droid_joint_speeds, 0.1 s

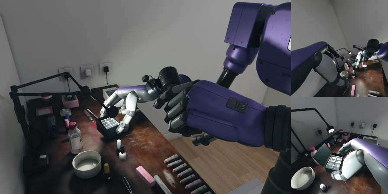R joints 10 14 -3 133 -20 -97 88, 708 -484 88, 61 14 -78, 22 -97 0, 96, tips 26 21 218, 42 142 220, 11 143 219, -18 75 98, -39 73 89. L joints 69 37 -69 127 -141 36 -128, 619 -107 301, 15 -65 -75, -54 58 -61, 88, tips 26 -3 217, 26 -160 219, 11 -76 130, -17 -70 115, -37 -69 104. Torso joints 397. Camera 938 293 644, -41 -79 -46, -89 45 2

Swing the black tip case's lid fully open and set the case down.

[0.29, -0.01, -0.44, -0.27, -0.61, -0.51, 0.60, 0.52, 0.000, 0.000, 0.000, 0.000, 0.000, 0.000, 0.000, 0.000, 0.000, 0.000, 0.000, 0.000, 0.000, 0.000, 0.000, -0.01, 0.00, -0.01, -0.01, -0.01, -0.01, 0.00, 0.47, 0.000, 0.000, 0.000, 0.000, 0.000, 0.000, 0.000, 0.000, 0.000, 0.000, 0.000, 0.000, 0.000, 0.000, 0.000, 0.007]
